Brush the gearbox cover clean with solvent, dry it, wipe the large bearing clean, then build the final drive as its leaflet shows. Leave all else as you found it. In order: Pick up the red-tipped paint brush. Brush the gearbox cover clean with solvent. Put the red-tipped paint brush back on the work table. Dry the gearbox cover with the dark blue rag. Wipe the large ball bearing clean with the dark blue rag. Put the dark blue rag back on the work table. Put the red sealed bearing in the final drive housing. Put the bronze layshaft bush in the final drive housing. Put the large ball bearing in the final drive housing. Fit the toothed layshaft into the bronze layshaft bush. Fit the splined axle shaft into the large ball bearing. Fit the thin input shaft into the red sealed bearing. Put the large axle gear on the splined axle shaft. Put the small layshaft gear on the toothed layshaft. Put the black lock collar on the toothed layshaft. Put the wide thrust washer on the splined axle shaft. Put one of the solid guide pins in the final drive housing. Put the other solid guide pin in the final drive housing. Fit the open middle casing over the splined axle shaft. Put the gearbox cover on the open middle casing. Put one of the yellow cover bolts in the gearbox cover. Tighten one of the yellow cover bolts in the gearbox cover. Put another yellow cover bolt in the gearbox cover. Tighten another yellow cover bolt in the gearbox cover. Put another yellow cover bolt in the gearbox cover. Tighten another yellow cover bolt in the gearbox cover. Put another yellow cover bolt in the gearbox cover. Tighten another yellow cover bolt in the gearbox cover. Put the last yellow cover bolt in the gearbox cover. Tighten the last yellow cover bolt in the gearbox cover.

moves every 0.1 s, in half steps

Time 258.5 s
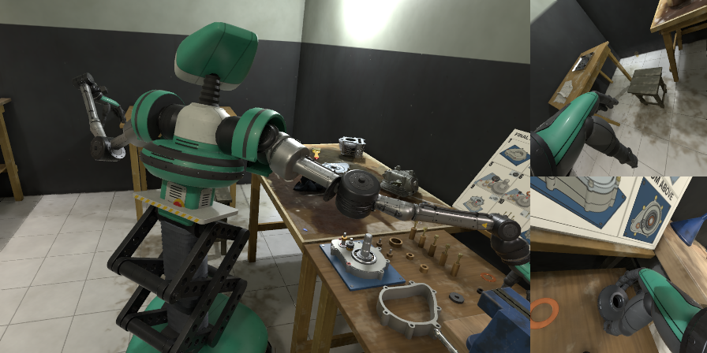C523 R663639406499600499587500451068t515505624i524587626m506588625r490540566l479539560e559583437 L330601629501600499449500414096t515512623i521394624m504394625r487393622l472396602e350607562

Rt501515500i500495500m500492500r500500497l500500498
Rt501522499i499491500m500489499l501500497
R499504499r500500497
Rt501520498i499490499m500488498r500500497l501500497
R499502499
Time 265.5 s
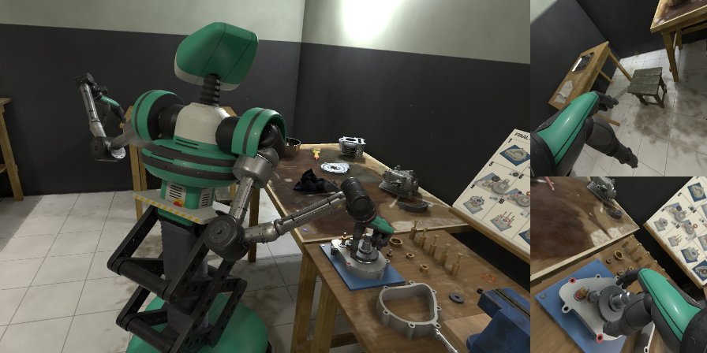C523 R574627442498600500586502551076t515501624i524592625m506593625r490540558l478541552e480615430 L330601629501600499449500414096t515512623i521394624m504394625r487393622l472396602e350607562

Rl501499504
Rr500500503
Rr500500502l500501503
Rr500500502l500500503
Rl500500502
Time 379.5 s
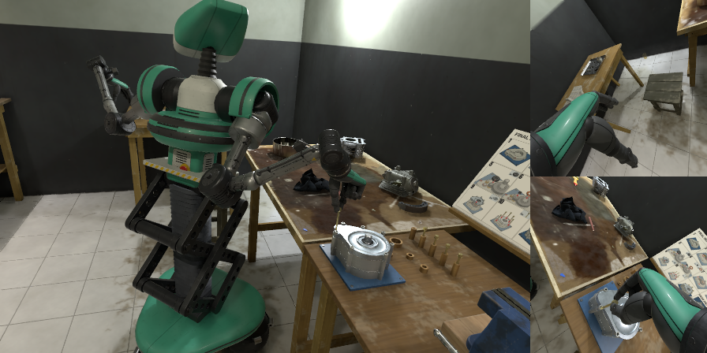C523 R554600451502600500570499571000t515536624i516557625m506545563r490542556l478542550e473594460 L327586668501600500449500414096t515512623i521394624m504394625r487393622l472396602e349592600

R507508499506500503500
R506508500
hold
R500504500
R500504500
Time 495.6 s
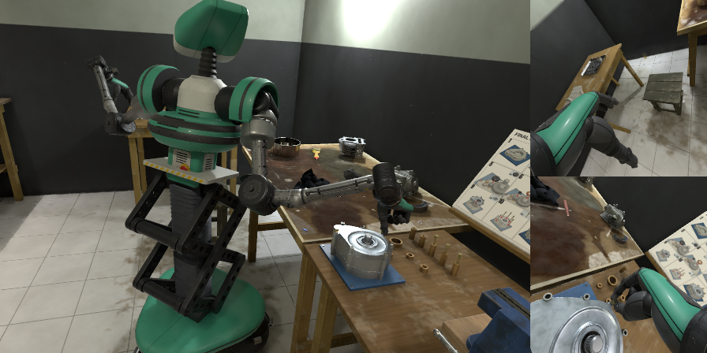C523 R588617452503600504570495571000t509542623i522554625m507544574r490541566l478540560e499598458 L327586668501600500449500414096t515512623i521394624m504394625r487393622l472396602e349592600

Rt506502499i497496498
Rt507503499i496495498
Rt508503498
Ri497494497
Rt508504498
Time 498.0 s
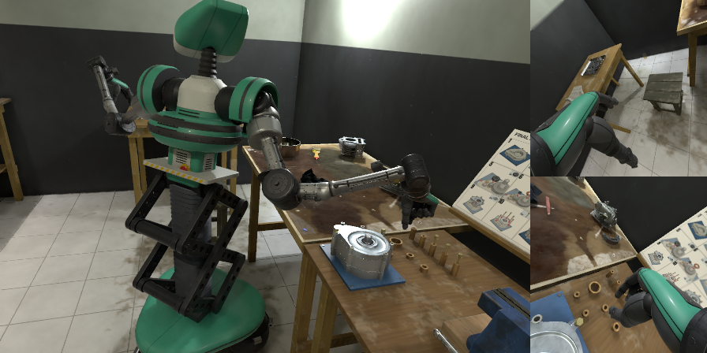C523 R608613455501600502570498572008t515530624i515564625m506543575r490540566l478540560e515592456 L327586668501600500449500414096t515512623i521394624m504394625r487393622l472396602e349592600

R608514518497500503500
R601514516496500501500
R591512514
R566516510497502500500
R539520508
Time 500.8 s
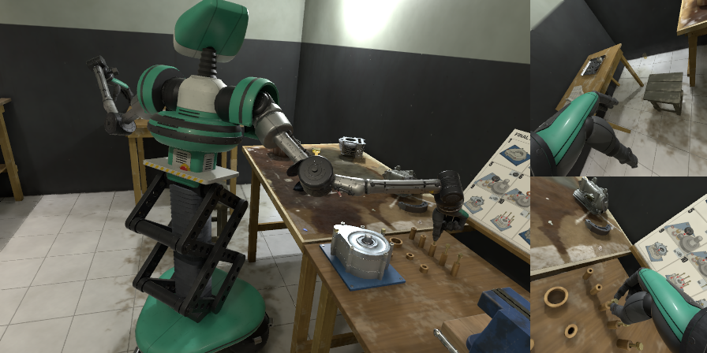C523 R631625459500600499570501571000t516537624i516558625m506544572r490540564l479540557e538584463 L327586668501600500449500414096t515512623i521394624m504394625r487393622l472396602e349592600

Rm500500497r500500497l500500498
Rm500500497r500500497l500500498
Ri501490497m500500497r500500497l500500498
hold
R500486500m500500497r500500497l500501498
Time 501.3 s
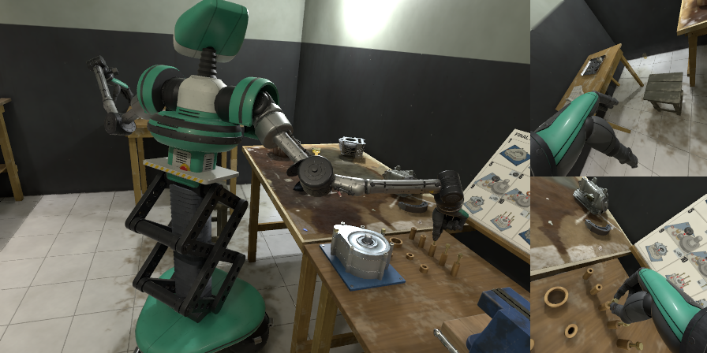C523 R631625459500600499570501571000t516537624i516558625m506544568r491540560l479540554e538584463 L327586668501600500449500414096t515512623i521394624m504394625r487393622l472396602e349592600

R500464500
R500440500m500500497r499501498l500501498
R500422500
R481422488t499509497m500501498l500501499
R448438469500498500500m500501498r500501499l500501499
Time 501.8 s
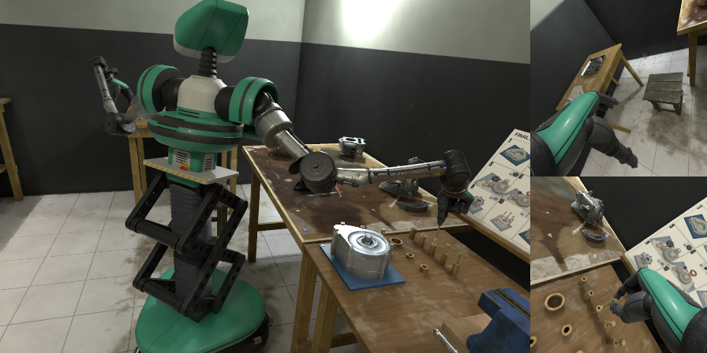C523 R630609458500600499570500571000t516537624i516558625m506544564r490541557l478541552e538580461 L327586668501600500449500414096t515512623i521394624m504394625r487393622l472396602e349592600

R419458449501498499500
R407474439501500499500e429520470
R401484436501500499500r500502499e425518471
R398486436501500499500
R400486437501500499500
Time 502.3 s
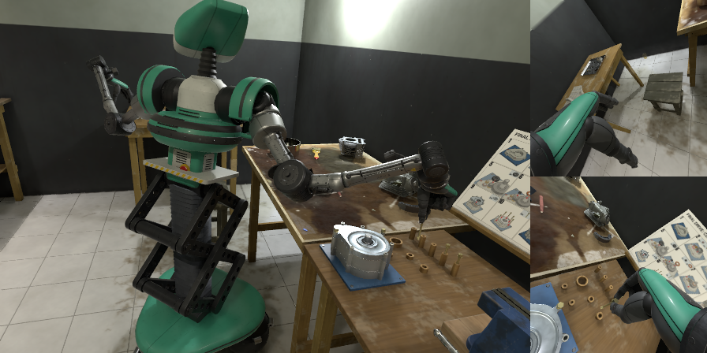C523 R607602443503600500570498572000t516537624i516558625m506545563r490543556l478542551e521585454 L327586668501600500449500414096t515512623i521394624m504394625r487393622l472396602e349592600

R401486436501500499500
R404488439e433498483
R411490443501500499500e432486478
R430498456
R455508471
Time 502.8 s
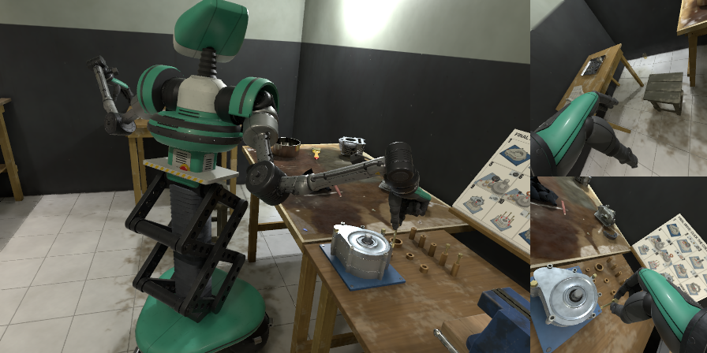C523 R583599428505600501570496571000t516537624i516558625m506545563r490543556l478542551e504585450 L327586668501600500449500414096t515512623i521394624m504394625r487393622l472396602e349592600

R477512486
R492508494
hold
hold
hold
R503504500503500503500
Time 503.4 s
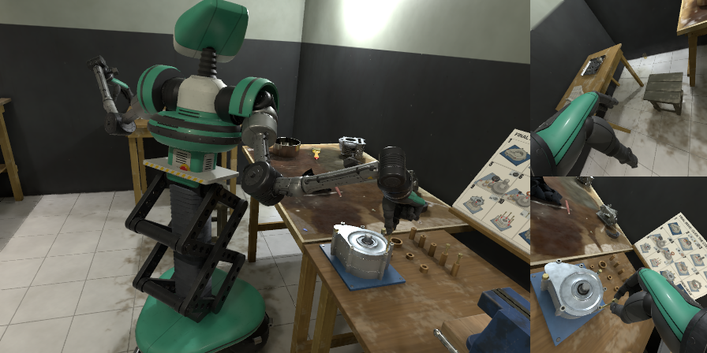C523 R580600427505600501570496571000t516537624i516558625m506545563r490543556l478542551e502585450 L327586668501600500449500414096t515512623i521394624m504394625r487393622l472396602e349592600

R504508499504500504500
R504508499504500504500
hold
R500502500
R500504500
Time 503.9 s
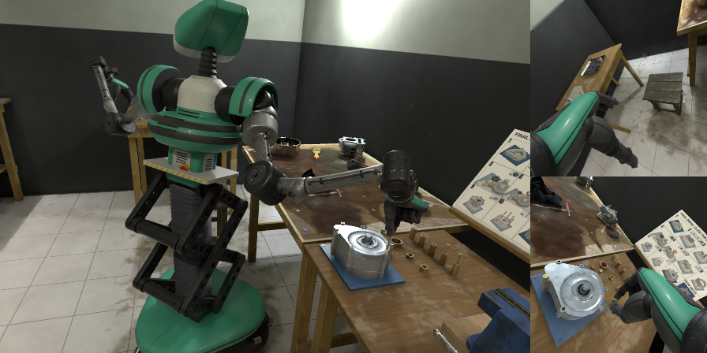C523 R581602427502600504570496571000t516537624i516558625m506545563r490543556l478542551e503585449 L327586668501600500449500414096t515512623i521394624m504394625r487393622l472396602e349592600

R500504500
R500504500
hold
hold
hold
R500508500
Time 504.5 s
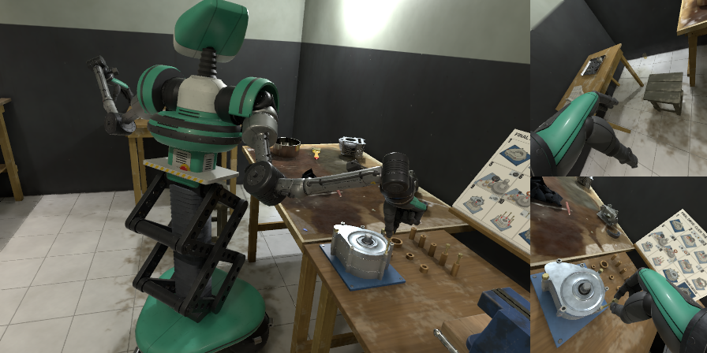C523 R581603427502600504570496571000t516537624i516558625m506545563r490543556l478542551e503585450 L327586668501600500449500414096t515512623i521394624m504394625r487393622l472396602e349592600

R500520500
R501528499
R500532500
R500534500
R500534500
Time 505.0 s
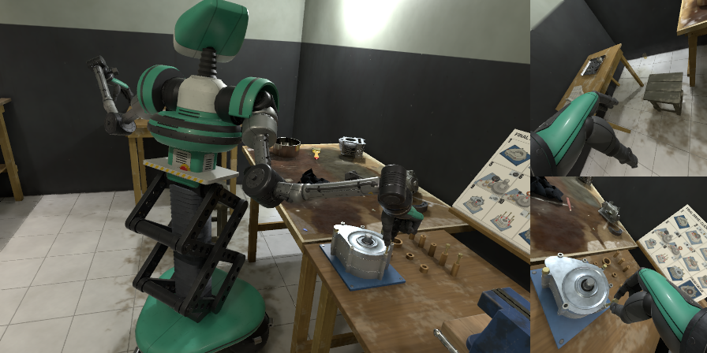C523 R581610426502600504570496571000t516537624i516558625m506545563r490543556l478542551e502588451 L327586668501600500449500414096t515512623i521394624m504394625r487393622l472396602e349592600

R500532500
R500528500
R500518500
R500510500
R500504500t499510497i502489497
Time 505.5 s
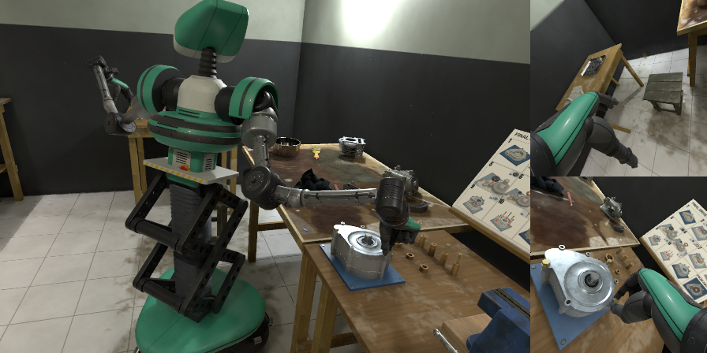C523 R581616427502600504570496571000t516538624i516558625m506545563r490543556l478542551e502590452 L327586668501600500449500414096t515512623i521394624m504394625r487393622l472396602e349592600

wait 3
Rt501507498i501493498m500500501
Rt500499500i500501500m500500502r500499501l500500501
Rt499495500i500505500r500499502l500499502
Rt497496500i503504500m500500503r500499503
Rt493499500i507501500l501499502
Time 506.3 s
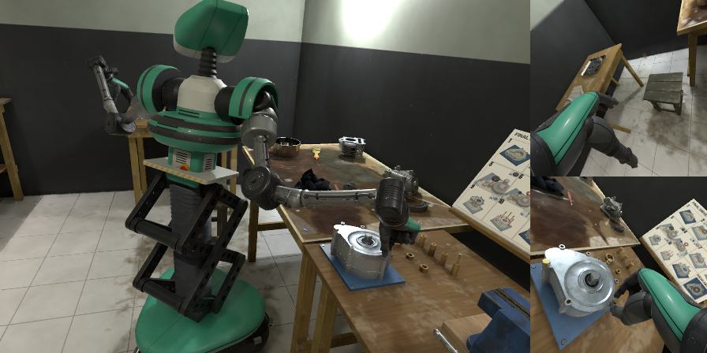C523 R581616426502600504570496571005t514534624i518562626m506545565r490542558l478541553e502590452 L327586668501600500449500414096t515512623i521394624m504394625r487393622l472396602e349592600

Rt491503500i509497500m500500502r500500502l501500502
Rt491505500i507495500m500500502
Rt497506500i503494500r500500501
Rt502508499i498493499r500500501l500500501
Rt507509499i496491498
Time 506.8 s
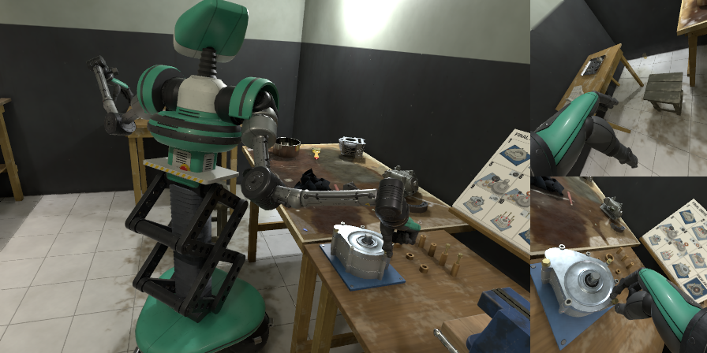C523 R581616427502600504570496571000t506542624i525555626m506545568r490542560l478541555e502590452 L327586668501600500449500414096t515512623i521394624m504394625r487393622l472396602e349592600

Rt508505499i496493498m500500501r500500501
Ri497494498
Rt507504499i497495498
Rt507505499i497494498
Rt507505498i496494497l500500501
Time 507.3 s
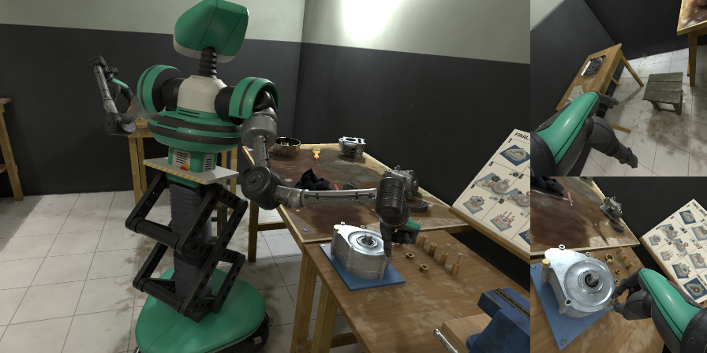C523 R581616427502600504570496571000t509541624i522557626m506545569r490542561l478541555e502590452 L327586668501600500449500414096t515512623i521394624m504394625r487393622l472396602e349592600

Rt508505498i496493497
hold
Rt508507497i498492497
Rt507508497
Rt504500500i498500500m500500501
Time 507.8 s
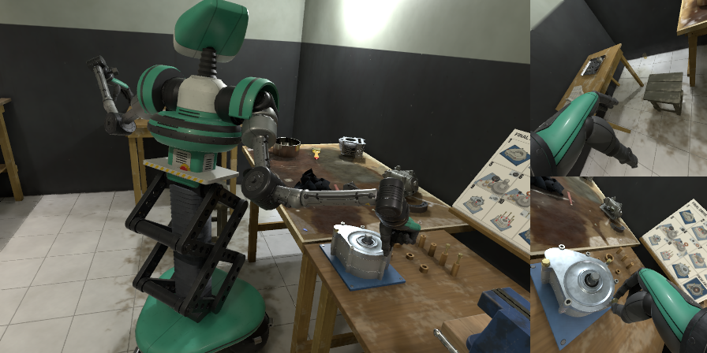C523 R581616426502600504570496571000t514538624i516558626m506545569r490542561l478541556e502590452 L327586668501600500449500414096t515512623i521394624m504394625r487393622l472396602e349592600

Rt504498500i499502500r500500501
Rt503496500i499504500
Rt500496499i500503499
Rt494498500i504502500
R500500500t490502500i509499500
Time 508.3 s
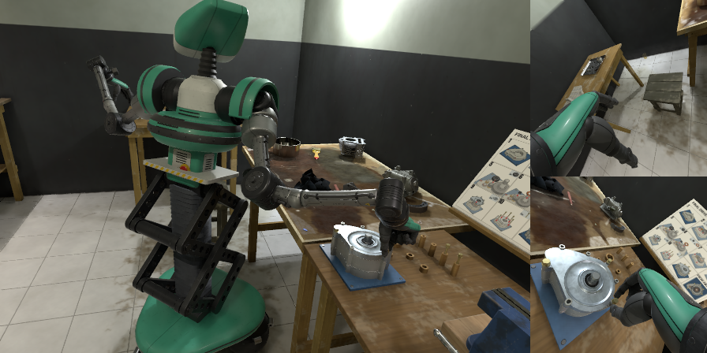C523 R581616426502600504570496571005t513533624i518562626m506545570r490542562l478541556e502590452 L327586668501600500449500414096t515512623i521394624m504394625r487393622l472396602e349592600

Rt489505500i510496500
Rt494506500i507494500
Rt500507500i501493499
Rt505508499i496492498
Rt507509499i495491498
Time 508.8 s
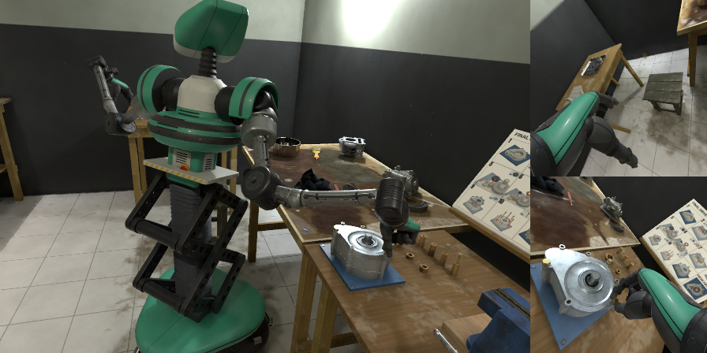C523 R581616427502600504570496571000t507542624i524555625m506545570r490542562l478541556e502590452 L327586668501600500449500414096t515512623i521394624m504394625r487393622l472396602e349592600

Rt507504499i496494498
Ri497495498
Rt507504499
Rt507505498i497494497
Rt508506498
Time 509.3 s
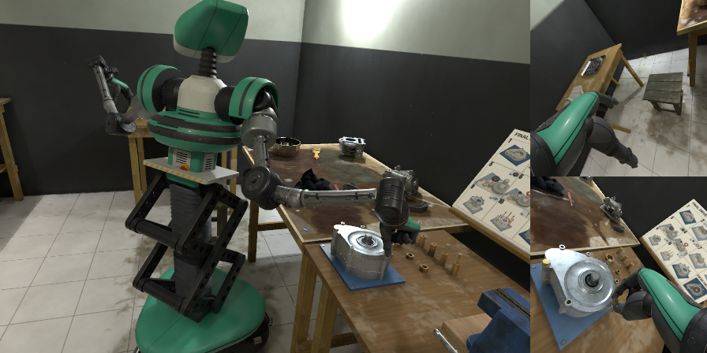C523 R581616427502600504570496571000t510540624i521557626m506545570r490542562l478541556e502590452 L327586668501600500449500414096t515512623i521394624m504394625r487393622l472396602e349592600

Ri497493497
Rt508507497i497492497
hold
hold
Rt503507498i500493498
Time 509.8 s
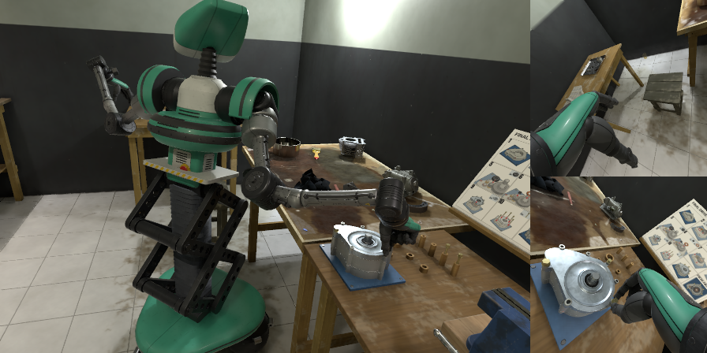C523 R581616426502600504570496571000t514538624i516558625m506545570r490542562l478541556e502590452 L327586668501600500449500414096t515512623i521394624m504394625r487393622l472396602e349592600

Rt503501499i500499499
Rt503496500i499504500
Rt503496500
Rt501497500i500503500
Rt499498500
Rt498499500i501501500
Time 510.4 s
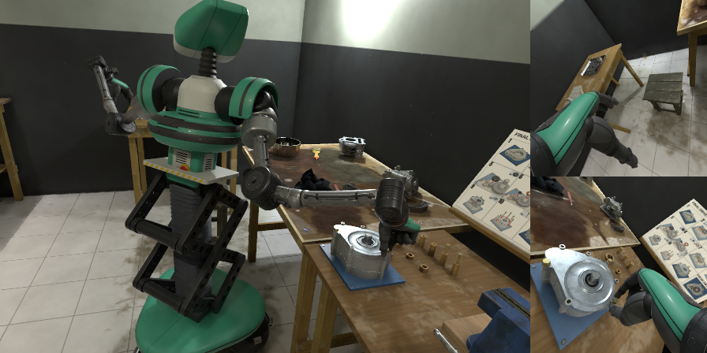C523 R581616426502600504570496571005t516533624i516562625m506545570r490542562l478541556e502590452 L327586668501600500449500414096t515512623i521394624m504394625r487393622l472396602e349592600

R500500500t501500500i500499500
Rt500499500i499500500m500500501r500500501
Rt499499500i499500500m500499504r500498503l500500501
Rr500498504l500500502
R500498500499500501500m500499503
R500496503496500504500l501498502
R501496504493500507500l501498502
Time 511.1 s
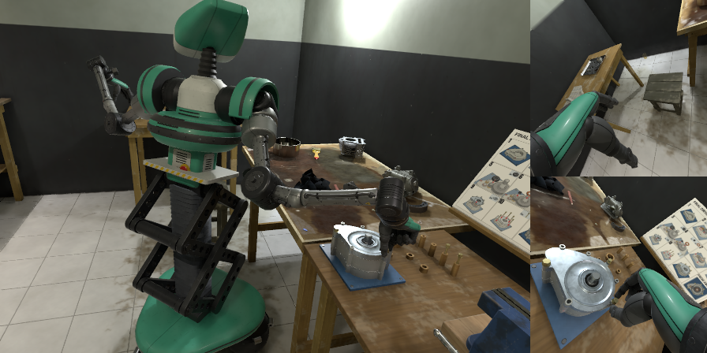C523 R581616427501600502570498571006t515532624i515562625m506543574r490540566l478540558e502590452 L327586668501600500449500414096t515512623i521394624m504394625r487393622l472396602e349592600

hold
hold
hold
Rt500503500i501496500
Rt500504500i501495500
hold
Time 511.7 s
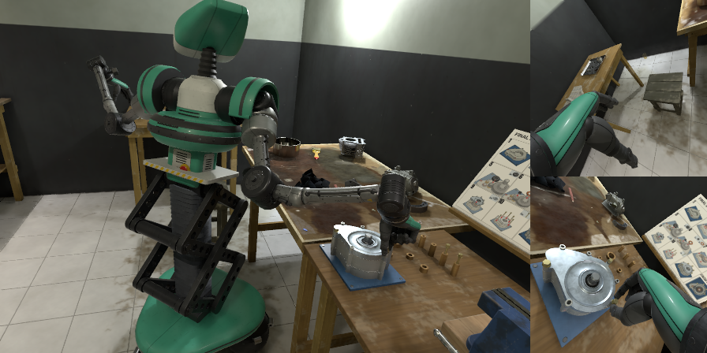C523 R581616427499600500570501571002t515534624i516559626m506543574r490540566l479539560e502589452 L327586668501600500449500414096t515512623i521394624m504394625r487393622l472396602e349592600

Rt500503500i499500500
Rt500503501
Rt500502500i501496499
Rt500505498i501491497m500500497r500500497l500500498
hold
Rt500507498i501491498m500500497r500500497l501500497
Rm500500497r500500497
